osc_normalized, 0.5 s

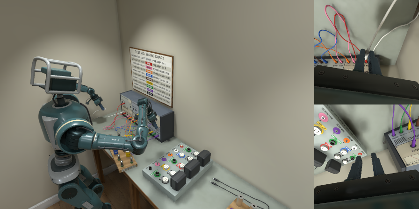R 554 -120 1061, 37 -3 -93, 5 100 -1, 25. L 361 538 960, 39 -8 -92, 21 98 1, 11. Base. Camera 18 -1103 1779, 44 78 -44, 86 -50 -2

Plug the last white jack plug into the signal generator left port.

[0.000, 0.000, 0.000, 0.000, 0.000, 0.000, 0.55, 0.541, 0.070, 0.273, -0.012, 0.016, 0.448, 0.99, 0.000, 0.000, 0.000]
